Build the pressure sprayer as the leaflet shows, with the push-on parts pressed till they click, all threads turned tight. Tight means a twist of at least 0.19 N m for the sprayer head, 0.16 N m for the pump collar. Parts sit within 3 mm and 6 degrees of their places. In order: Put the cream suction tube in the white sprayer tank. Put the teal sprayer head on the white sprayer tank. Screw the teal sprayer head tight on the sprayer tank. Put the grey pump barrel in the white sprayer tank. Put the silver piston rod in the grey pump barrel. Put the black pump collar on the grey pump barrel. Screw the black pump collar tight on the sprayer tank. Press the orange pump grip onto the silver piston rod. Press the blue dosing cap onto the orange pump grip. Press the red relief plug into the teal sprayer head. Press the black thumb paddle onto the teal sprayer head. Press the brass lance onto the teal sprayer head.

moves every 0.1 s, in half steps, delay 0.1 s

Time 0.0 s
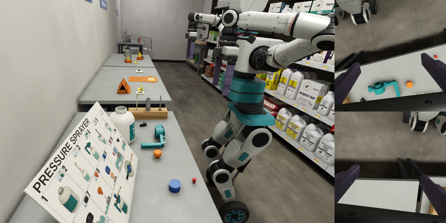C524 R544550608500600500505500400128e602487655 L559557443500600500505500400128e619496398

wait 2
L500500500500498500500
L499500498501494502500
L501500496503490501500
L500500494503488501500e510508497
L500500494503486501500
L500500494505482503500e514510498
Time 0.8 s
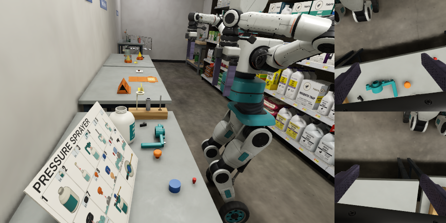C524 R544550608500600500505500400128e602487655 L559557442499600502511502401128e621498398

L499502492505478503500
L499502490505476503500
L499502492507472502500e515522493
L498504492509470501500e517520494
L498504494509470501500e515524493
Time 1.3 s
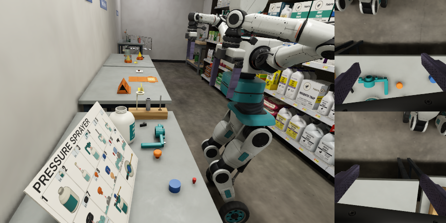C524 R544550608500600500505500400128e602487655 L559558440496600507532507406128e624502396

L497504497511468501500
L495506497511468501500e510530492
L494508500511466501500e504534492
L492508502513466500500e504536492
L491508505512466498500e499536492
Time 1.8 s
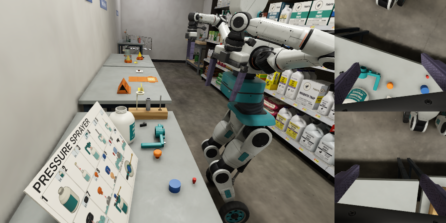C524 R544550608500600500505500400128e602487655 L558559439492599515559517421128e627510394

L490506509514468498500e494536494
L489506512513468496500e489536493
L488506514513468496500e485534494
L484506516511468494500e481530494
L483504518511470494500e475526493
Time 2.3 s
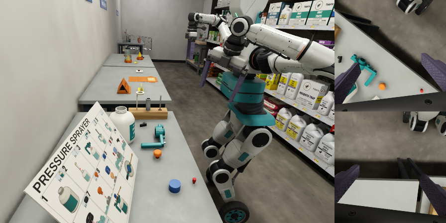C524 R544550608500600500505500400128e602487655 L555561442489596524581523446128e626519392

L483504520510470492500e473522494
L482502521508470493500e471516495
L482502521506472492500e470514499
L481500519504474492500e468510500
L483498518504474492500e468506500
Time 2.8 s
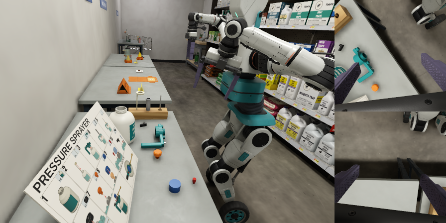C524 R544550608500600500505500400128e602487655 L550562447488595529594520472128e618525392

L484496516502472493500e467502502
Re500500500 L483496514499472492500e471490501
L485494511498474492500e474484504
L482490510496470493500e470478505
Re499500498 L483490507494468494500e472472505
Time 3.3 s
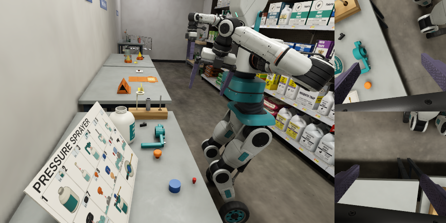C524 R544550608500600500505500400128e602486655 L546561451488596527599514495128e610525392

L486492502492472496500e480476504
L487490498492474496500e482478504
L488490495492474496500e485472505
L490490495493474498500e491472505
L491490492492476501500e495476504
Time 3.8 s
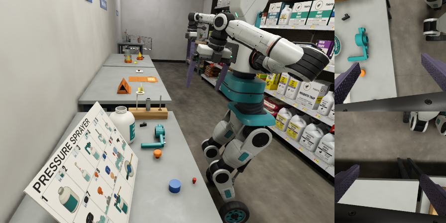C524 R544550608500600500505500400128e603486655 L542559452487598516597509521128e604518393

L492490490492476501500e496474506
L494490489494478500500e497476505
L494490487494480500500e499478504
L494492487494480500500e499478504
L494492489494482502500e499482504
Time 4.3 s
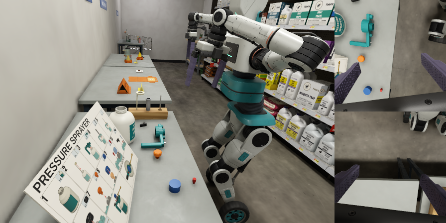C524 R544550608500600500505500400128e602486655 L540556449485599507590511541128e603511395

L497492490494486502500e501484504
L499494490496488501500e503488503
L498494492498490501500e503492501
L498496494498494501500e501494502
L499498498498496501500e501494502
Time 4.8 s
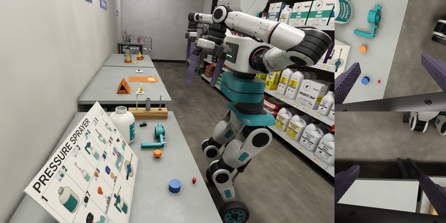C524 R544550608500600500505500400128e602487655 L539554446483599500584514553128e603507396

hold
L500500500
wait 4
R501500502500502500500
R500500506498506501500
R501500508498510501500
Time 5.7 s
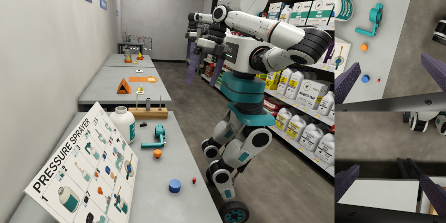C524 R544550608500600500504500400128e603487655 L539554446483598499583515554128e603506396

R502498512499514503500e514504504
R502498514499516503500e518504505
R502500514497520503500e520510508
R501500516494524502500e520514510
R502500518494526502500e523518512
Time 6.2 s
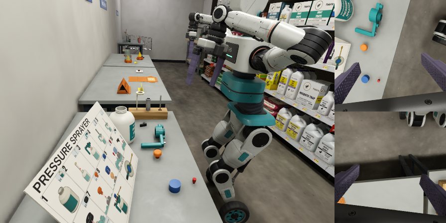C524 R544550611498600498490498400128e606489657 L539554446483598499583515554128e603506396

R504502520494528502500e525518511
R506504519492530502500e525522511
R504504518492532502500
R503506516490532501500
R503508516490534501500
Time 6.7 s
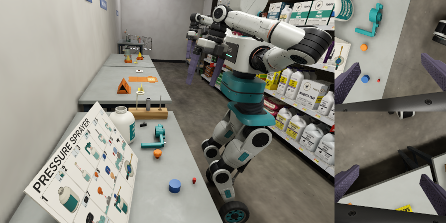C524 R545551616494599492464490407128e613495660 L539554446483598499583515554128e603506396

R504510511487534500500
R502512508487536498500e514536512
R499512504487536498500e511542513
R498514501487534498500e508542512
R499514496486532496500e501542510
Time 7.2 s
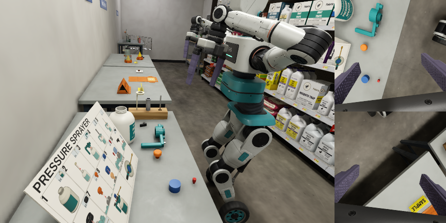C524 R546553619490598482436480426128e618505664 L539554446483598499583515554128e603506396

R495514491485532494500e493544511
R491516486485532492500e491546511
R490514482485530492500e486542509
R491512480487528492500e481538506
R490512476489526491500e477534506
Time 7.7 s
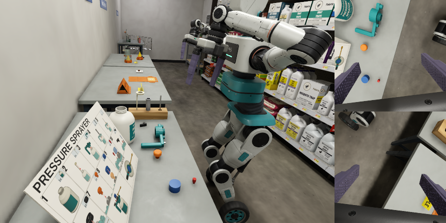C524 R544557616488595471416475452128e616517666 L539554446483598499583515554128e603506396

R488510475491526490500e470528504
R485508473493524492500e470524504
R486506471495524491500e467518502
R486504471497522490500e464514499
R487502473497522490500
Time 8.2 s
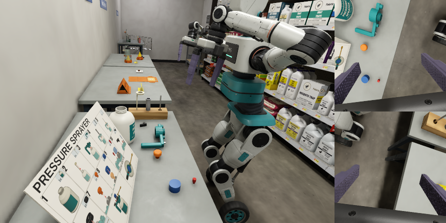C524 R540560608489594467404481478128e606525667 L539554446483598499583515554128e603506396

R488500477499522492500e465506497
R487498479502522493500e463502495
R487498481504522492500e467488496 Le501498502
R489498485506522494500e471480495 Le501500502
R487494487508524493500e472474492
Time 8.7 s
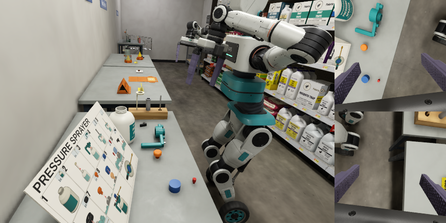C524 R537560603490595469401488495128e599526666 L539554446483598499583515554128e603506396

R486490490511528494500e468470492
R487488494513528496500e474464492
R491492499511524496500e479472492
R492492502510522499500e485474492
R491494505508520499500e492474494
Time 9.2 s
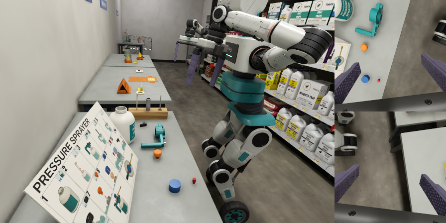C524 R534558601488597480402491516128e592519664 L539554446483598499583515554128e604506396

R492492507509520501500e494474494
R494490508509520501500e496472493
R495490510509518501500e498474494
R495492510507516502500e498480494
R495494510507516502500e499484496
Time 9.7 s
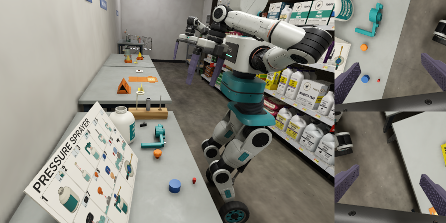C524 R533556603485598491407489534128e590511663 L539554446483598499583515554128e604506396

R497494509507514502500e501482496
R499494509504510501500e501484496
R498494507503508501500e501490497
R497496505503508501500
R499498503
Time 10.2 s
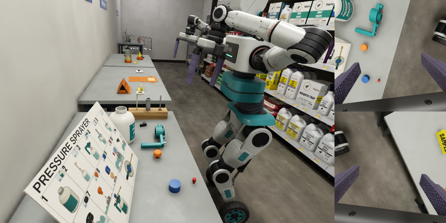C524 R532554605483599498411486544128e591507662 L539554446483598499583515554128e604506396

R501498502
hold
hold
hold
B500500502
B499500509
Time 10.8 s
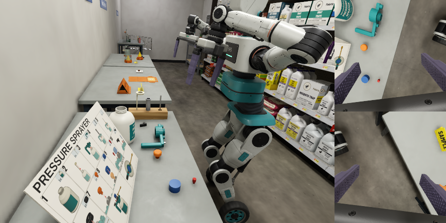C524 R532554606483598499412485546128e590507662 L539554446483598499583515554128e604506396

B497500520
R499500498 B494500531
L501500497 B493500541
B492500550
L502500499 B490499558
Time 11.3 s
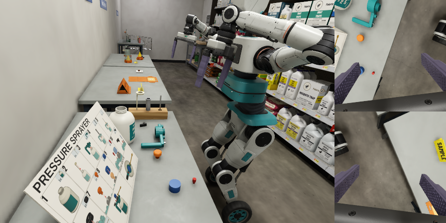C524 R527554597483598497409485538128e581507658 L549554438483598498578515561128e618506394

R499500498 L502500499 B489499566
B488499571
B488499575
B487499578
B487499579
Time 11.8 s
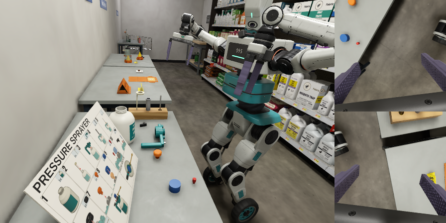C524 R520554571484599493402485514128e556507643 L580554423484598494560515579128e658506397

B487499578
B487499576
L500500500 B488499573
B489500568
B490500561
